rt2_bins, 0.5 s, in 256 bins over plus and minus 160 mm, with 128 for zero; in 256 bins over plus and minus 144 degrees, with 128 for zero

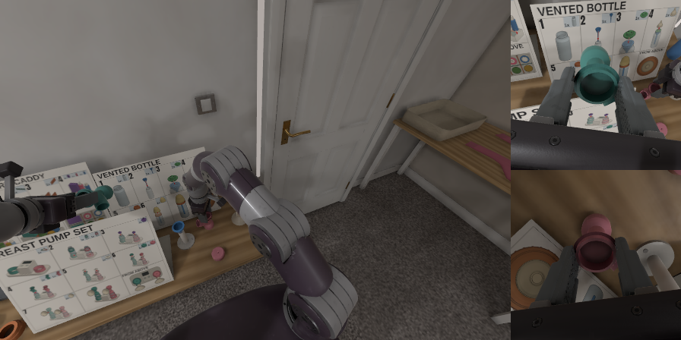R 510 -11 89, 2 1 -100, -87 50 -1, 42. L 470 265 392, 72 -27 -64, -35 -94 0, 46. Base. Camera 18 -29 809, 65 -27 -71, -38 -93 0

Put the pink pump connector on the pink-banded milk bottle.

0 126 111 171 131 129 114 167 128 128 128 128 128 128 157 128 128 128
